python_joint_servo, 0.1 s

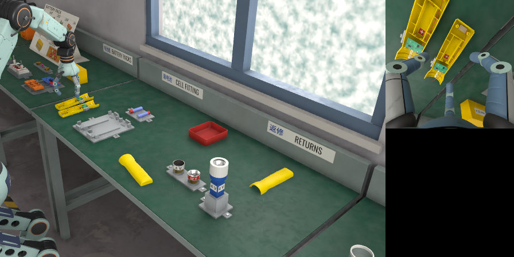R joints -41 26 92 -9 53 -61, 388 342 65, 1 0 -100, -29 96 0, 88, tips 0 -52 147, 45 26 147, -45 26 147. Torso joints 161. Base. Camera 4 -1458 866, 44 75 -49, 87 -49 4
arm.servo_j([-0.713, 0.456, 1.606, -0.161, 0.930, -1.067])
arm.gripper.move(0.088)
arm.move_thumb(0.000, -0.052, 0.147)
arm.move_index(0.045, 0.026, 0.147)
arm.move_middle(-0.045, 0.026, 0.147)
torso.move(0.161)
base.move(0.000, 0.000, 0.000)

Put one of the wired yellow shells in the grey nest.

arm.servo_j([-0.713, 0.459, 1.607, -0.162, 0.926, -1.066])
arm.gripper.move(0.089)
arm.move_thumb(0.000, -0.053, 0.147)
